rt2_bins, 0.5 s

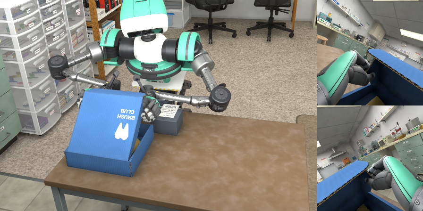R 607 -137 172, 96 22 -19, 27 -88 38, 0, tips 17 40 124, 21 56 126, 4 50 123, -13 49 120, -28 51 109. L 614 113 162, 96 -21 -19, -27 -88 -38, 4, tips 15 -39 124, 17 -61 128, 4 -54 126, -12 -49 120, -27 -51 109. Base. Camera 1814 587 926, -83 -27 -49, -29 96 -5

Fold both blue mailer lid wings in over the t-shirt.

0 128 126 128 128 128 127 254 128 128 128 128 128 128 128 128 128 128 128 128 128 128 128 128 128 128 128 128 128 166 128 138 128 131 118 125 128 117 128 128 113 129 128 113 128 128 128 128
